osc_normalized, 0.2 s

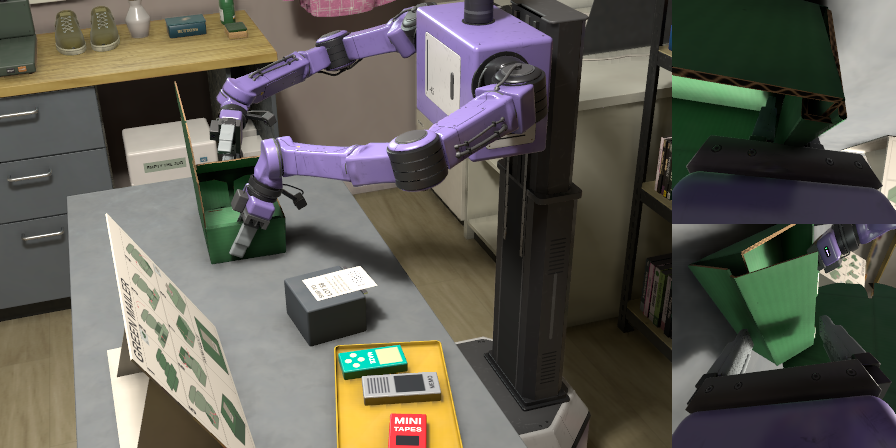R 590 -126 106, 31 85 -43, 0 45 89, 94. L 614 112 27, 49 -2 -87, 4 100 0, 24. Base. Camera 808 1725 923, -21 -86 -47, -96 27 -5

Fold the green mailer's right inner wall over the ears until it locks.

[0.001, 0.010, -0.011, -0.056, -0.004, -0.007, -1.00, 0.000, 0.000, 0.000, 0.000, 0.000, 0.000, 0.50, 0.000, 0.000, 0.000]
